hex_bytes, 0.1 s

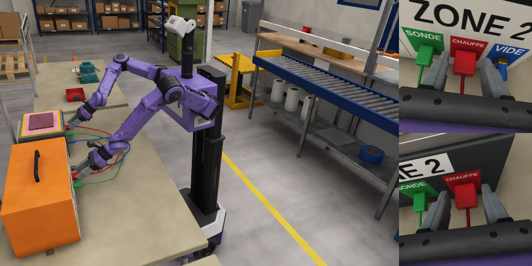R -674 800 1446, -72 61 -32, -41 0 91, 51. L -481 802 1024, -77 54 -35, -41 0 91, 51. Base. Camera 871, 2 49 87, 100 -5 0

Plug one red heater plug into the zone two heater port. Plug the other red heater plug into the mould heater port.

8148006F88008008007598317FC700800800800759800800800
